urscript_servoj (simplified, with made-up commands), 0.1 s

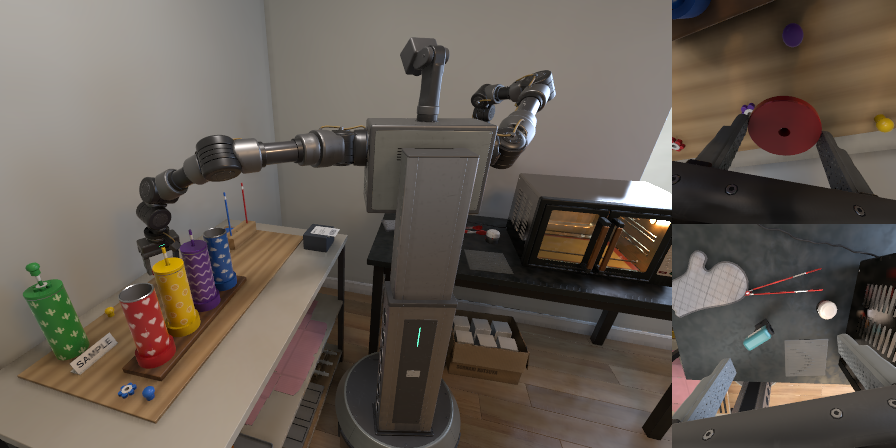R joints 126 38 -130 87 -76 28 133, 564 -387 1185, 0 0 -100, 0 -100 0, 110. L joints 83 126 -121 63 -44 21 84, -72 853 962, 15 18 -97, -74 67 1, 74. Torso joints 844. Base. Camera -940 254 1532, 90 2 -43, 2 -100 0
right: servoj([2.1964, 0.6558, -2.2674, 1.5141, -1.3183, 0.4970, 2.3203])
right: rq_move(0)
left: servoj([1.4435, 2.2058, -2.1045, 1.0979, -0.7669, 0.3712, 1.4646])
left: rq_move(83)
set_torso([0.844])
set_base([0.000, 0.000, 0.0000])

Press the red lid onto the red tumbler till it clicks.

left: servoj([1.2964, 2.2478, -1.9381, 1.1649, -0.8307, 0.4076, 1.4838])
left: rq_move(127)
set_base([0.000, 0.000, 0.0001])
